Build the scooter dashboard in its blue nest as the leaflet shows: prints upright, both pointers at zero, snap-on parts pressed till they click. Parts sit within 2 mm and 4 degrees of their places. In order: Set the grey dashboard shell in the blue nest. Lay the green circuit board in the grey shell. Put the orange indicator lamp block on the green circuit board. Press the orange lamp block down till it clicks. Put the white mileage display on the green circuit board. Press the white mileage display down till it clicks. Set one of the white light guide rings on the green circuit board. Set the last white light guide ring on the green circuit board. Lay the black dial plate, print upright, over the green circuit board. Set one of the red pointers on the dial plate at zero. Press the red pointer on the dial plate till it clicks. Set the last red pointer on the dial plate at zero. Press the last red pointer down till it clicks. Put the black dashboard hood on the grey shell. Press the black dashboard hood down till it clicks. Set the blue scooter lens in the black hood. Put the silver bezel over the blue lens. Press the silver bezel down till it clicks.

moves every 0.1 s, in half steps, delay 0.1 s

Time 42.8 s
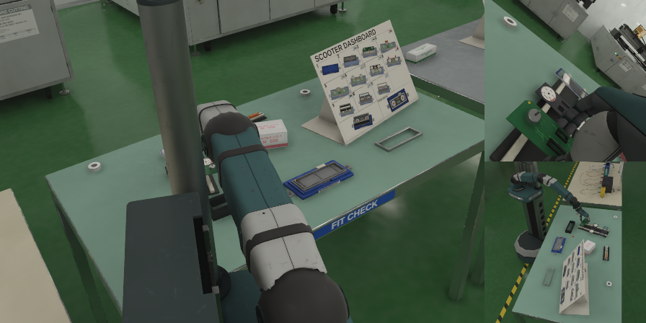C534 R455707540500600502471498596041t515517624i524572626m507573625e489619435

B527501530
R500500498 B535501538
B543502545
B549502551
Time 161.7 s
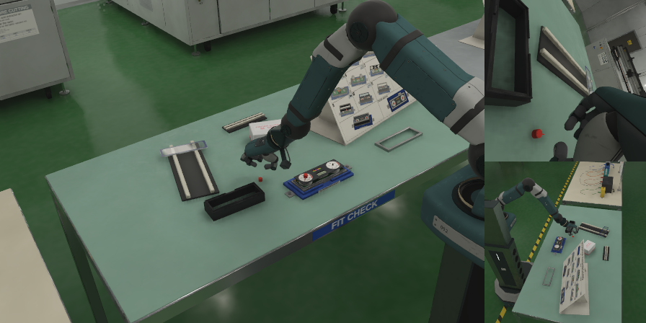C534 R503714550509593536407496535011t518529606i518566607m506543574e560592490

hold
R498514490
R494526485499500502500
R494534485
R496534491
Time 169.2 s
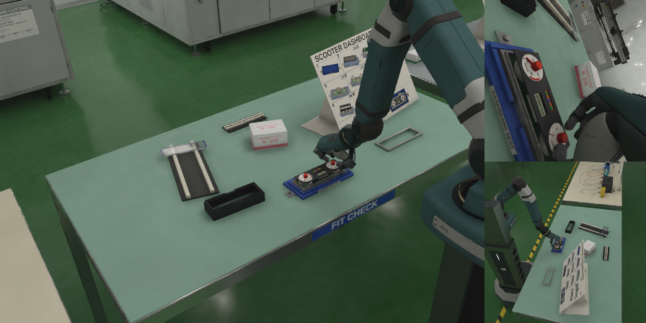C534 R555714550519593531422495562013t517527606i517567608m506543573e582581495

R504484499497506503500m500500501
R504492499493510506500
R504498499494512508500
R504500499494512508500
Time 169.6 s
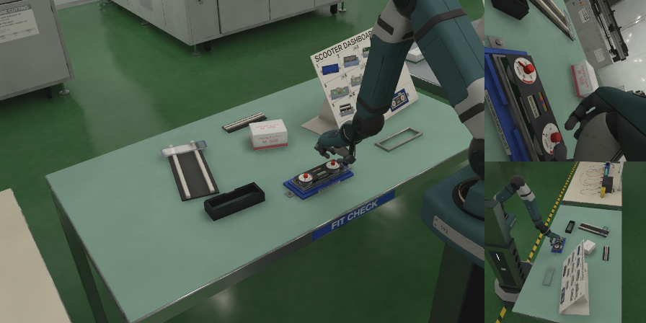C534 R555711550518595527425495566013t517527606i517567608m506543574e583578493

R506500499493512506500
R506500499493512506500
R504500499493512506500
R504498499493512506500
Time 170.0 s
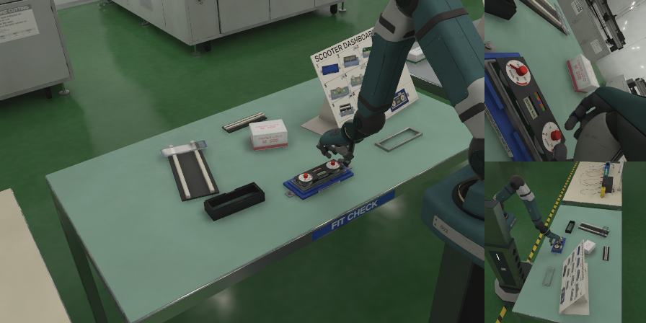C534 R556711549515596522430494572013t517527606i517567608m506543574e584578493

R504498499493512506500
R506500499494512508500
R506500499494512508500
R504500499493512506500
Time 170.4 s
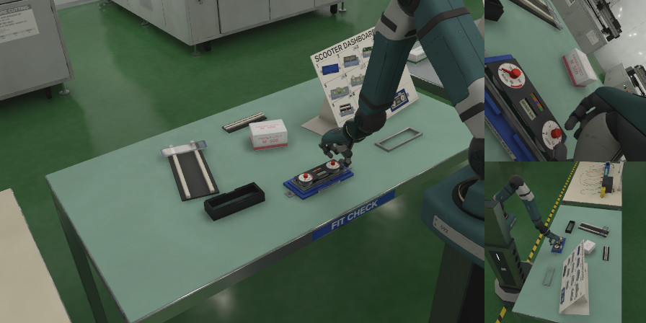C534 R557711549511598515438495578013t517527606i517567608m506543574e585577493

R504498499493512506500
R506498499493512506500
R506500499493512506500
R506500499493512506500
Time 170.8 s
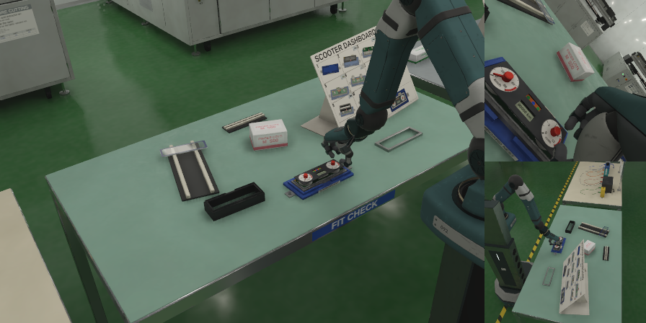C534 R558711548508599509445497583013t517527606i517567608m506543574e586577493

R504500501493512506500
R506500499494512508500
R506500499496512507500
R506500499495512505500
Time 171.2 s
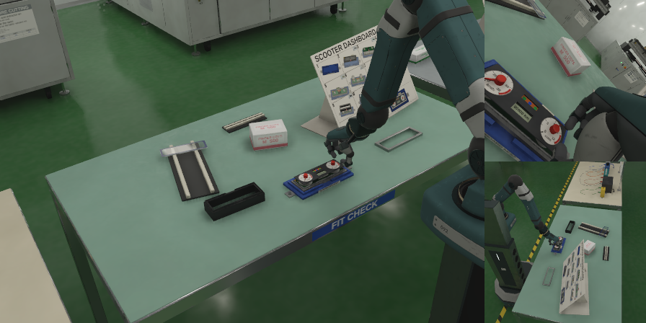C534 R559711548505600505452498588013t517527606i517567608m506543574e586577493

R504504499493512506500
R504510499495510505500
R502516500
R500518500
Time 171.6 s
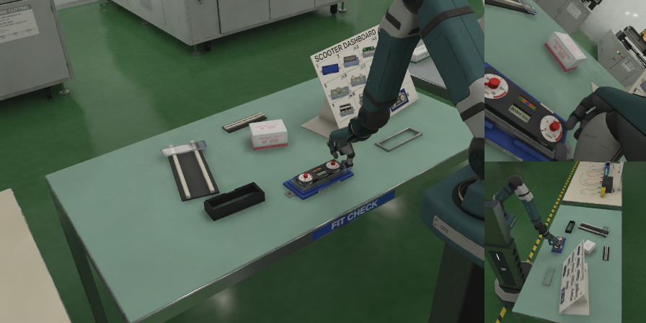C534 R559713547500600500460500592013t517527606i517567608m506543574e587578494

R495512503
R491506504
R488500503500498500500
R488498503
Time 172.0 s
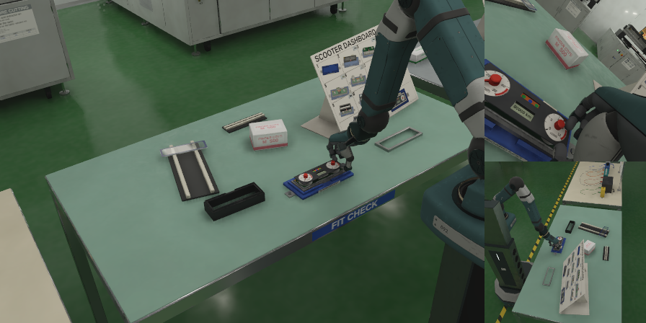C534 R558715548500600500459500591013t517527606i517567608m506543574e585579495

R488498501500498500500
R489500498500498500500
R489500496500496500500
R489500496
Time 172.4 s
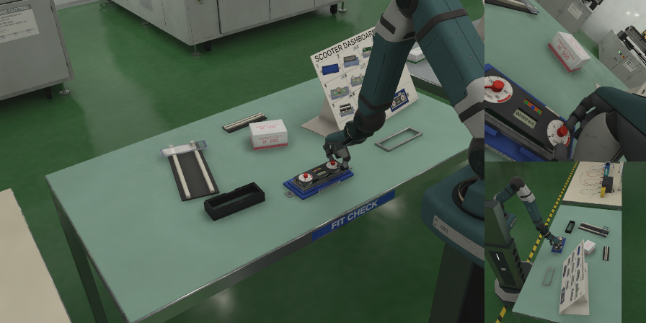C534 R556715548500600500458500591013t517527606i517567608m506543574e585580495

R488500495500498500500
R490500494500498500500
R492500492500498500500
R493500489500498500500
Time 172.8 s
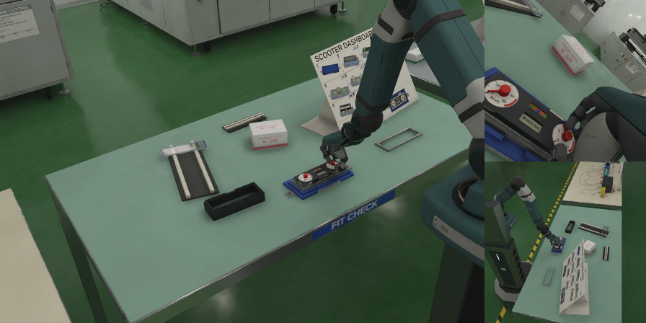C534 R554715547500600500456500590013t517527606i517567608m506543574e584580495

R495500489500498500500
R497500488500498500500
R499500488500498500500
R501500487
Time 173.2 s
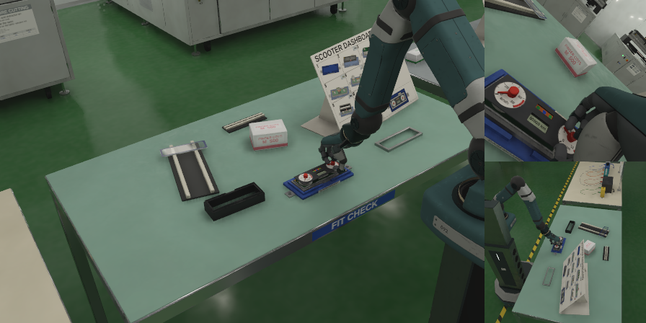C534 R553715545500600500455500589013t517527606i517567608m506543574e583579494

R501500487
R504500489
R504500491
R504500493
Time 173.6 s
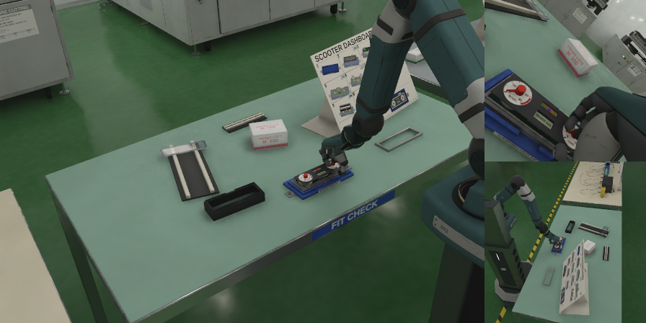C534 R554715542500600500454500589013t517527606i517567608m506543574e583579493

R503500495
R503500497
hold
hold
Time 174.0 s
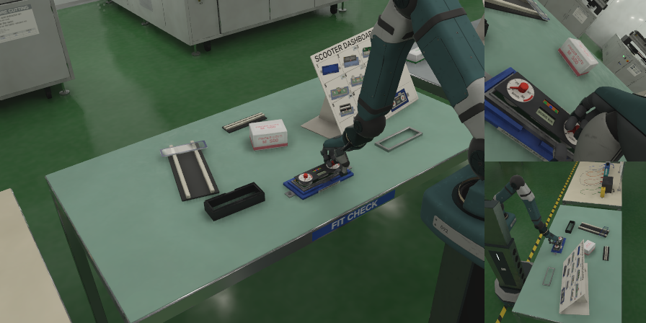C534 R554715542500600500455500589013t517527606i517567608m506543574e583578493

hold
R498490500
R497482505
R505480511500502500500
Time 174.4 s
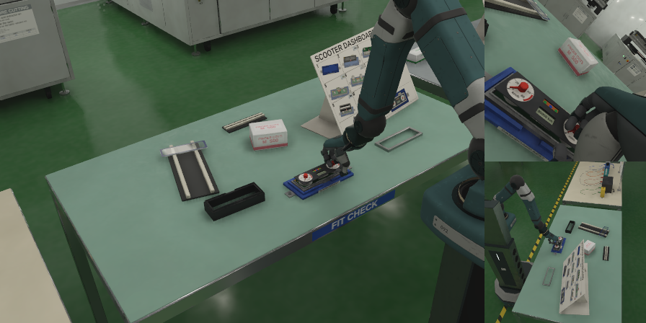C534 R554713542500600500455500589013t517527606i517567608m506543574e584577492

R514484515500506500500
R518492514498506500500
R513500511
R508504506500502500500
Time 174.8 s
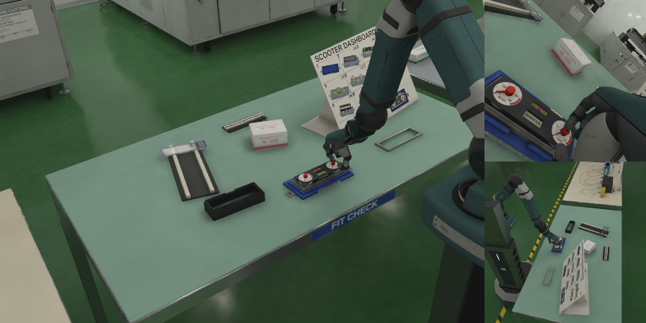C534 R557711544500600500457500591013t517527606i517567608m506543574e586576492

hold
R502500500
hold
R500500500
R500504500
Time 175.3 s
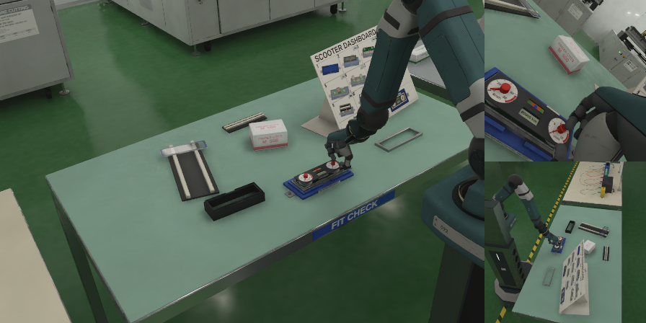C534 R557711545500600500458500591013t517527606i517567608m506543574e586576492

R500506500
R500508500
R500510500
R500512500
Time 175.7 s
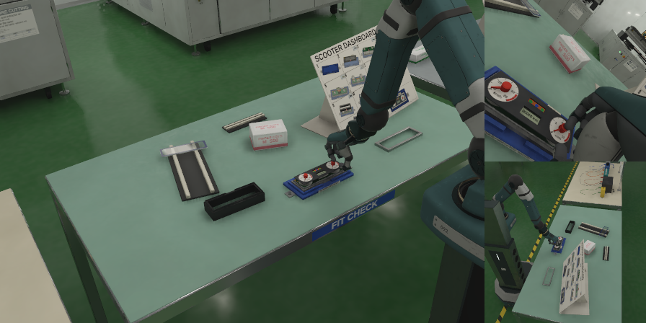C534 R557712545500600500458500591013t517527606i517566607m506543574e585577493

R501514498
R501518496
R503520495
Ri499501503
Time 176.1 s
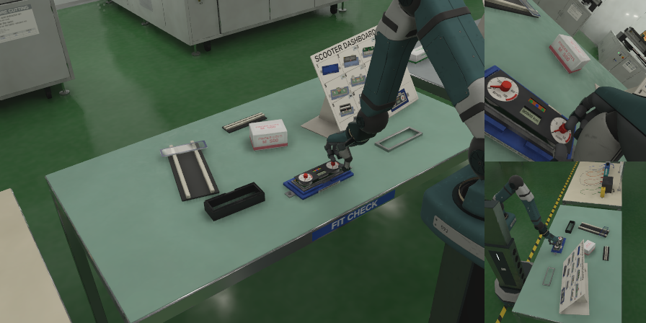C534 R557713545499600501458499591012t517527606i518566605m506543574e585578494

Ri499502504
Ri499502505
hold
Ri499503506
R503504495
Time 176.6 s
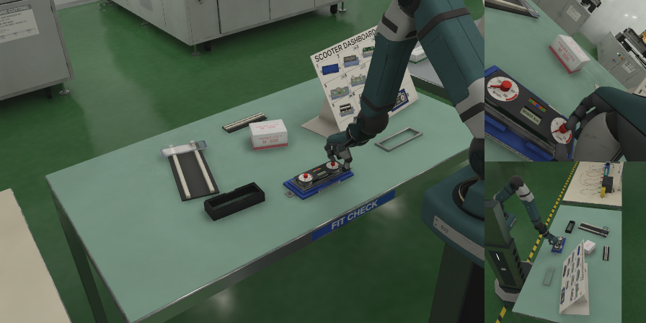C534 R557713545499600502458498591012t517527606i518565605m506543574e585578494

R503490497
R502474500i499504505
R500458500
R500454500i500499498
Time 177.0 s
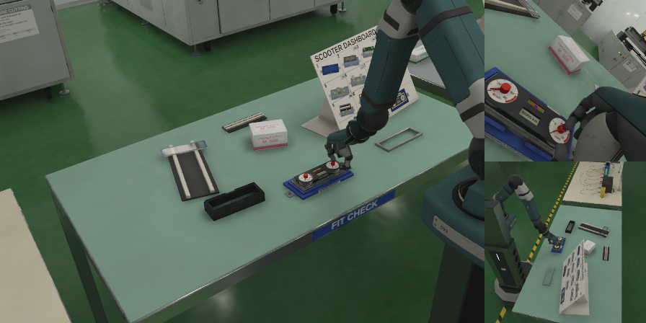C534 R557711545500600500458500591013t517527606i517568611m506543574e586576492

R502464500i501498496
R502482500
R500494500i500499498
hold
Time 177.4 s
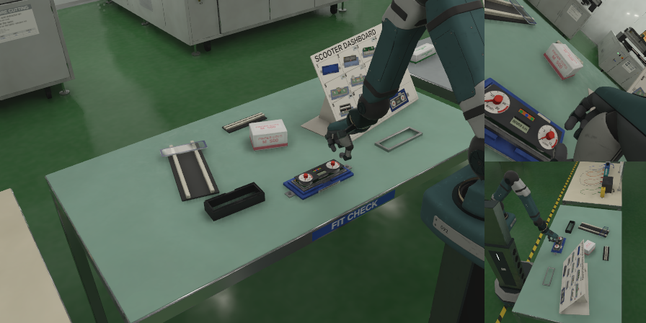C534 R557703545500600500458500591013t517527606i518567608m506543574e588571487

hold
Rt500499501i500501502
Rt501494509i500509511m499501511
Rt500481517i502523518m498514535
Rt499469516i505533514m499537547
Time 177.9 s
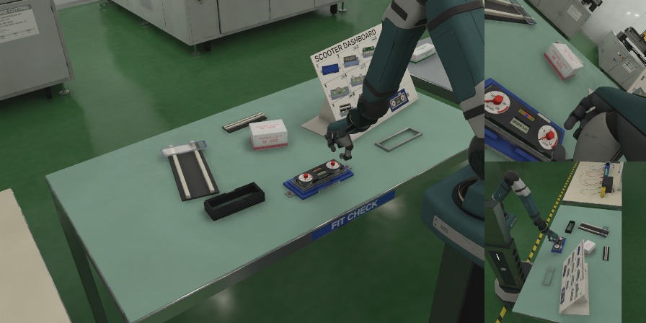C534 R557703545500600500458500591025t518521615i517577619m506544588e588571487

Rt500470509m501558538
Rt499478501i505512500m502545518
Rt498490498i503506498m501528502
Rt498496499i502504499m500513499
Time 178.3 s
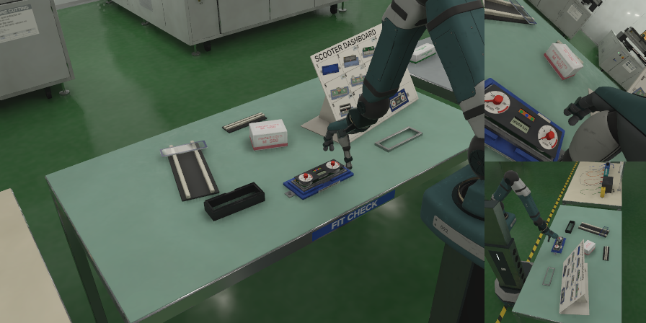C534 R557703545500600500458500591096t517490624i523602625m506599626e588571487

hold
Rm500504500
hold
R496500501500498500500t500511501i500493501m500493500
R477498507500496500500t500516501i500488501m500488500
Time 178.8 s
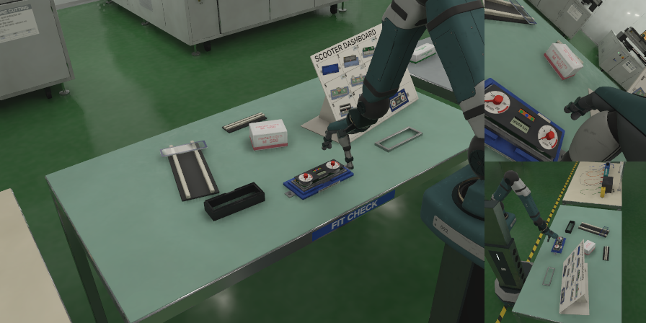C534 R557703545500600500458500591096t515488623i524606624m506606625e588571487

R456496512500492500500i500487501m500488500
R438494517500488500500t500504500i500490500m500488500
R430494518500488500500t500503500i500496500m500495500
R432494518500490500500i500497500m500495500
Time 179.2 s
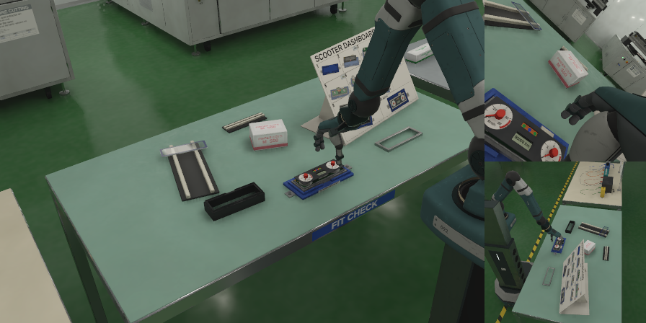C534 R549703547500600500453500588074t516503624i524592626m506593625e585572487

R440494516500490500500t500507500i500501500m501500500
R452494513t500501500
R465496508500496502500t500504500i500498500m500498500
R480498503t500498500i500498500m500499500
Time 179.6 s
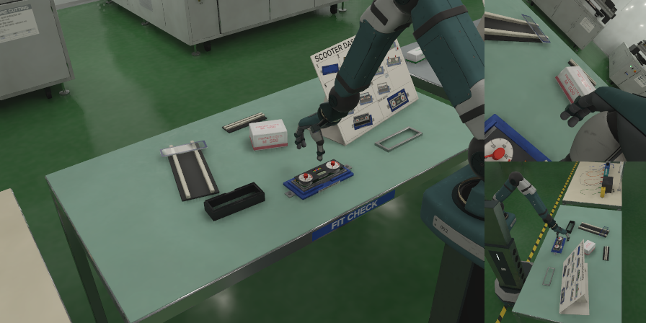C534 R537702551501600500447501585068t516507624i524590626m507590625e580575488

hold
hold
hold
B501500500
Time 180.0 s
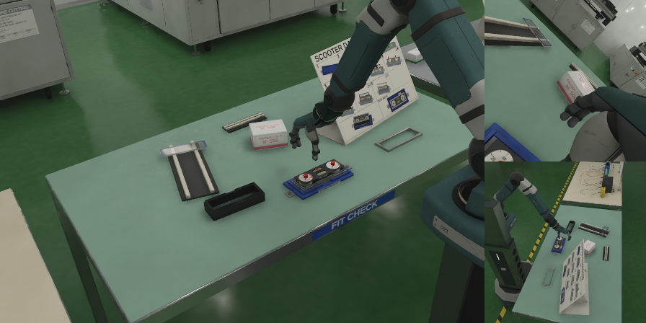C534 R535701551500600500447500585068t515505624i524589626m507589625e579575488

B507500499
B518500497
B531500495
B542500493
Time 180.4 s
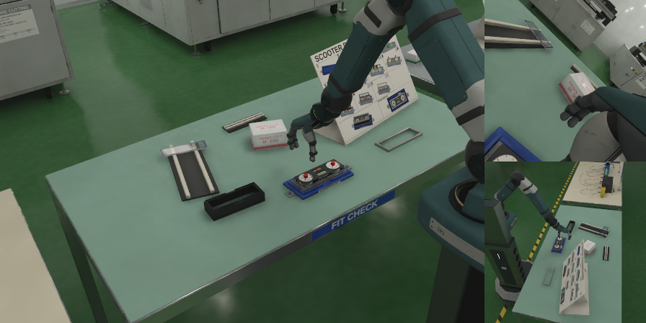C534 R530701548500600500447500585068t515505624i524589626m507589625e574575484

B552500492
B560499490
B565499489
B567499490
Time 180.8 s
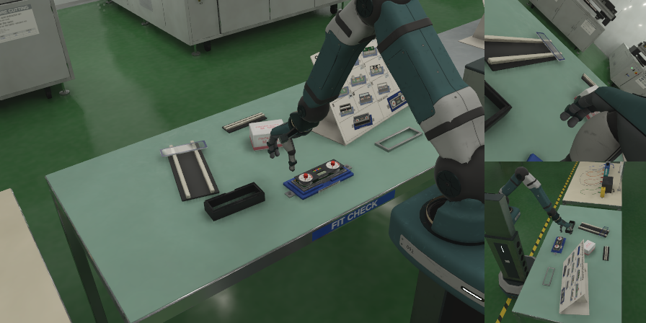C534 R513701537500600500450500586068t515505624i524589626m507589625e556575472

B567499491
B565499491
B559499492
B552500493
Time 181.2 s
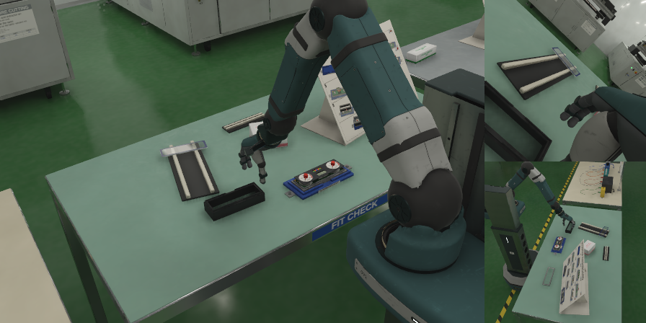C534 R493701525500600500452500588068t515505624i524589626m507589625e534575459

B543500495
B532500495
B519500496
R502500501500498500500
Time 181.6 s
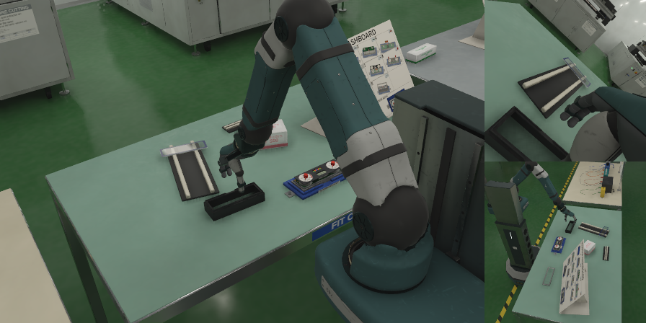C534 R482701519500600500453500588068t515505624i524589626m507589625e523575452

hold
hold
hold
R500516500
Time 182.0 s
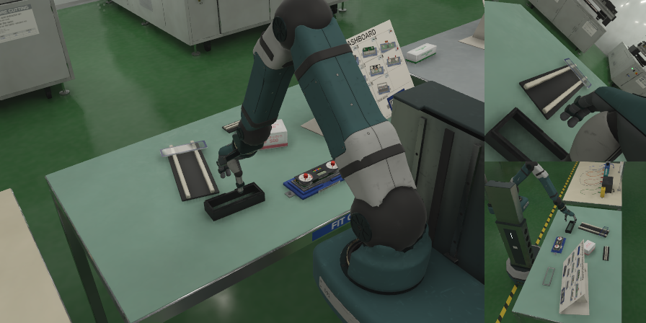C534 R483701519500600500453500588068t515505624i524589626m507589625e522575452

R502530501
R500534502
R500526500
R500516498
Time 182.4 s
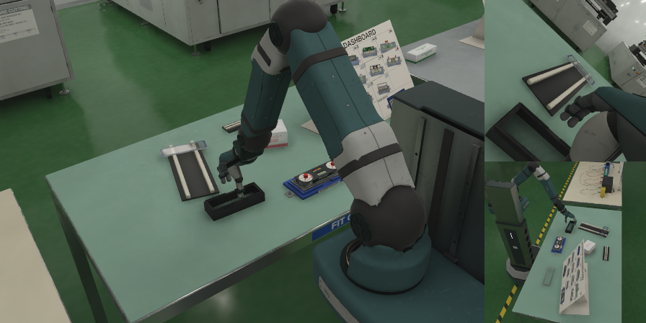C534 R483707519500600500453500588068t515505624i524589626m507589625e521579455

R502506500
hold
hold
R500518500500498500500
R500538500
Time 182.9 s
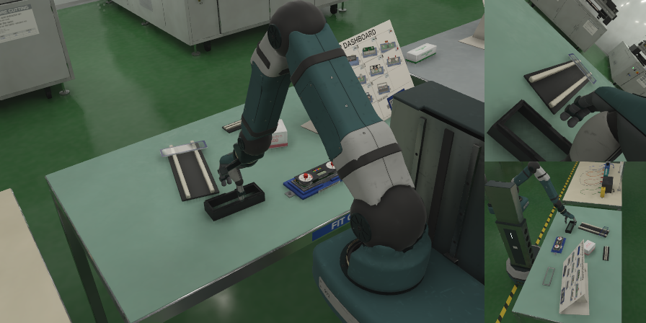C534 R483708519500600500453500588068t515505624i524589626m507589625e521580456

R500542500
R500532500
R500518500
hold
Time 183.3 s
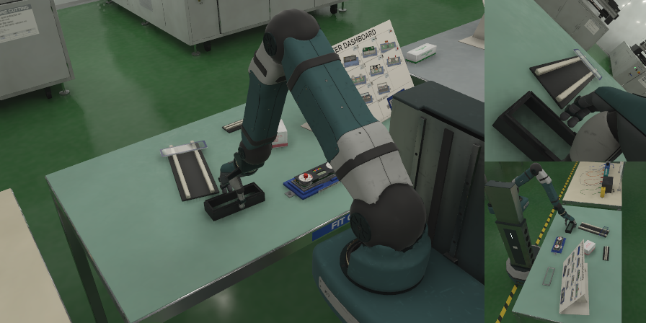C534 R483715519501600500452500588068t515505624i524589626m507589625e519585459

hold
R500500500500500500500
Rt500505500i500495500m500495500
Ri500490500
Ri500495500m500495500
